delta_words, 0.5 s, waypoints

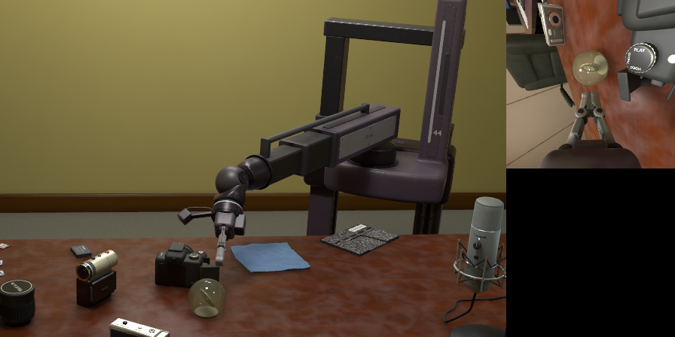R -30 679 1518, -8 61 -79, 6 79 60, 0. Camera 767, 2 30 95, 100 -6 0

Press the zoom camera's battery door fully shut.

R left 3 down 20 away 1 tipaway 8 ccw 1 tipright 1
